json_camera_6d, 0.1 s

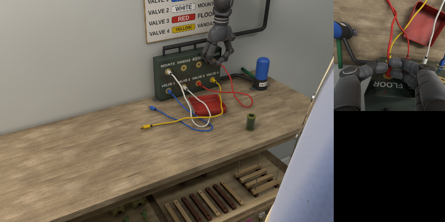R 219 -207 1331, 0 83 56, -88 27 -40, 2, tips 0 -15 159, 15 7 159, -15 13 161. Camera 650, -3 -86 -52
{"arm": {"position": [0.219, -0.207, 1.331], "rotation": [0.478, 0.489, -0.730, -0.878, 0.266, -0.397], "gripper": 0.002, "thumb": [0.000, -0.015, 0.159], "index": [0.015, 0.007, 0.159], "middle": [-0.015, 0.013, 0.161]}}

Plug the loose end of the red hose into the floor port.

{"arm": {"position": [0.212, -0.213, 1.340], "rotation": [0.486, 0.491, -0.723, -0.874, 0.267, -0.406], "gripper": 0.000, "thumb": [0.000, -0.002, 0.151], "index": [0.015, 0.000, 0.155], "middle": [-0.015, 0.000, 0.155]}}
